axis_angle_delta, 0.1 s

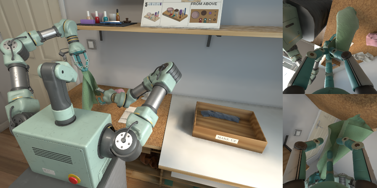R 455 110 187, 46 86 -21, -88 47 0, 40, tips 0 -28 147, 24 14 147, -24 14 147. L 415 173 364, -19 -36 -91, 61 68 -40, 0, tips 0 5 148, 5 -7 147, -7 -8 149. Base. Camera -332 -365 666, 85 22 -47, 25 -97 1

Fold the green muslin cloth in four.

right position: 0.1 -0.1 0.1; thumb: 0.0 -0.1 0.0; index: 0.0 0.0 0.0; middle: -0.1 0.0 0.0
left position: 0.0 0.0 0.0; rotation: 0.99 -0.12 -0.07 0.1; gripper: 0.4; thumb: 0.0 -1.5 -0.8; index: -1.2 1.1 -1.0; middle: 1.7 1.4 -1.2
base: 0.0 0.0 0.0
